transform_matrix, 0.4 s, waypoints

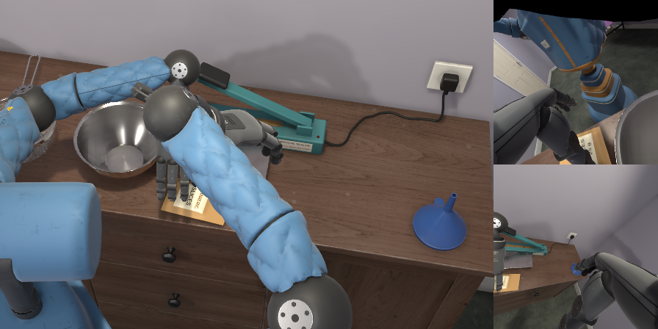R 428 60 429, 0 0 -100, 100 0 0, 96, tips 17 -13 122, 29 106 124, 6 107 125, -18 107 121. L 446 300 117, -3 0 -100, 61 79 -2, 96, tips 17 13 122, 29 -106 123, 6 -107 125, -18 -107 121. Camera 45 -472 1303, 37 47 -80, 81 -58 3
right matrix: 0.001 1.000 -0.003 0.428 1.000 -0.001 -0.002 0.060 -0.002 -0.003 -1.000 0.429; gripper: 0.096; thumb: 0.017 -0.013 0.122; index: 0.029 0.106 0.124; middle: 0.006 0.107 0.125; ring: -0.018 0.107 0.121
left matrix: -0.792 0.609 -0.032 0.446 0.609 0.793 0.004 0.300 0.028 -0.016 -0.999 0.117; gripper: 0.096; thumb: 0.017 0.013 0.122; index: 0.029 -0.106 0.123; middle: 0.006 -0.107 0.125; ring: -0.018 -0.107 0.121

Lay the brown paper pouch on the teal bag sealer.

right matrix: 0.001 1.000 -0.002 0.428 1.000 -0.001 -0.001 0.060 -0.001 -0.002 -1.000 0.429
left matrix: -0.635 0.772 -0.027 0.460 0.772 0.635 0.007 0.283 0.023 -0.016 -1.000 0.068
